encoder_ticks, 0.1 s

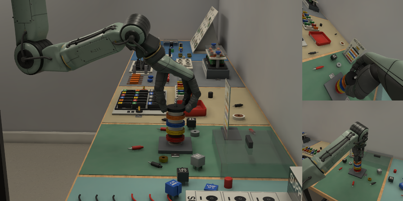R joints 27 -4 117 24 -83 -38, 496 -105 131, 0 0 -100, 97 25 0, 47, tips 19 24 149, 28 89 150, 5 91 150, -16 85 146. Torso joints 821. Camera 320 -1326 515, 8 95 -29, 100 -9 0
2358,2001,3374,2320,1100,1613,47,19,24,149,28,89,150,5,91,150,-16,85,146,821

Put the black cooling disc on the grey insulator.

2358,2010,3400,2318,1067,1627,32,21,42,145,27,78,148,5,84,149,-16,85,146,821
